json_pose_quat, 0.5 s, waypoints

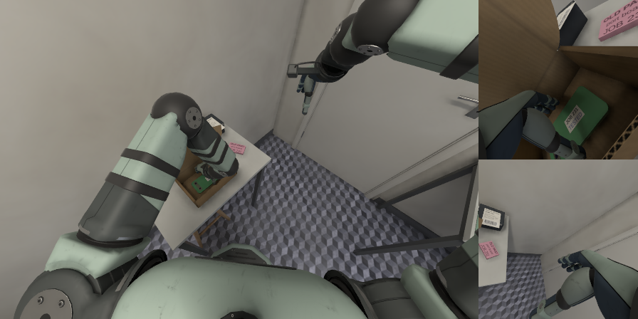R 533 -133 405, 0 0 -100, 100 0 0, 81, tips 13 -10 103, 18 89 104, 3 90 105, -11 90 102. L 456 185 32, -8 8 -99, -66 -75 -1, 79, tips 13 7 104, 18 -85 105, 3 -85 105, -11 -86 102. Base. Head 6 56. Camera 126 6 684, 55 6 -83, 10 -100 0
{"right": {"position": [0.533, -0.133, 0.405], "rotation": [0.001, -0.707, -0.707, 0.001], "gripper": 0.081, "thumb": [0.013, -0.010, 0.103], "index": [0.018, 0.089, 0.104], "middle": [0.003, 0.090, 0.105], "ring": [-0.011, 0.090, 0.102]}, "left": {"position": [0.456, 0.185, 0.032], "rotation": [0.024, -0.933, 0.355, 0.054], "gripper": 0.079, "thumb": [0.013, 0.007, 0.104], "index": [0.018, -0.085, 0.105], "middle": [0.003, -0.085, 0.105], "ring": [-0.011, -0.086, 0.102]}, "base": [0.000, 0.000, 0.000], "head": [0.099, 0.977]}

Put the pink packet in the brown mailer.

{"right": {"position": [0.532, -0.133, 0.405]}, "left": {"position": [0.473, 0.158, 0.106], "rotation": [0.022, -0.911, 0.408, 0.050], "thumb": [0.013, 0.006, 0.104], "index": [0.018, -0.085, 0.106], "ring": [-0.011, -0.087, 0.102]}}
